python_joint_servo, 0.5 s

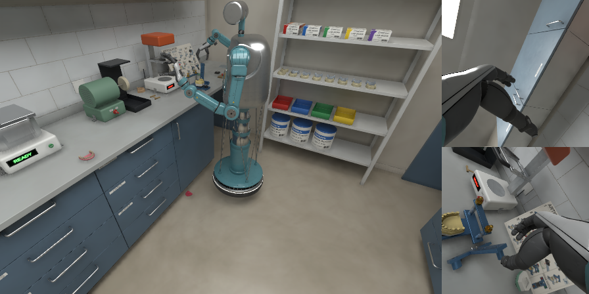R joints -18 61 49 126 70 -85 6, 362 -469 1117, 5 -8 -100, 99 11 4, 51, tips 15 16 124, 24 82 125, 6 81 125. L joints 4 7 -2 119 3 21 -2, 498 217 1237, 97 -6 22, 23 9 -97, 96, tips 15 12 123, 21 -106 124, 4 -106 125. Torso joints 384. Base. Camera 53 1495 1580, 6 -81 -58, -100 -8 1
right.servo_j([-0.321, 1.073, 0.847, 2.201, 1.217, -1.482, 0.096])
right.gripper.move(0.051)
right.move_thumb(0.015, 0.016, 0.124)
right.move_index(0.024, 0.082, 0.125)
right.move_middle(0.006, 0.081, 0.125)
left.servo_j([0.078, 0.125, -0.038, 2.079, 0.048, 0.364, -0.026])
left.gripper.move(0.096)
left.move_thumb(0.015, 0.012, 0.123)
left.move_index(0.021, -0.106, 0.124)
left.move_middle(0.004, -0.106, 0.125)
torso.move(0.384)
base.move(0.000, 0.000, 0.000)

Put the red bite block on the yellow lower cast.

right.servo_j([-0.318, 1.034, 0.885, 2.118, 1.401, -1.458, -0.321])
right.gripper.move(0.058)
right.move_thumb(0.015, 0.011, 0.124)
right.move_index(0.024, 0.083, 0.125)
right.move_middle(0.006, 0.083, 0.125)
